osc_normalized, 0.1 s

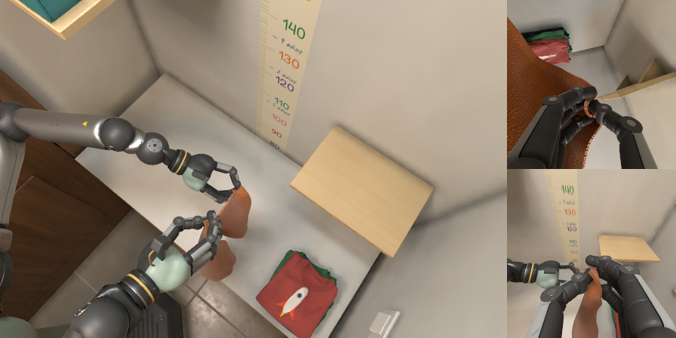R 569 254 570, 69 62 -38, 70 -70 13, 0, tips 0 -4 142, 23 1 144, 0 13 147, -23 2 143. L 632 369 376, 78 -42 -46, 60 70 39, 0, tips 0 4 143, 23 -2 144, 0 -13 148, -23 -1 144. Base. Camera 629 123 1176, 6 35 -94, 99 -15 1

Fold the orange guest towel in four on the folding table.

[-0.016, -0.030, -0.005, 0.017, 0.022, 0.000, 1.00, 0.000, 0.000, 0.000, 0.000, 0.000, 0.000, 0.000, 0.000, 0.000, 0.000, 0.000, 0.000, 0.027, -0.003, 0.033, 0.071, -0.005, -0.050, 1.00, 0.000, 0.000, 0.000, 0.000, 0.000, 0.000, 0.000, 0.000, 0.000, 0.000, 0.000, 0.000, 0.000, 0.000, 0.000]
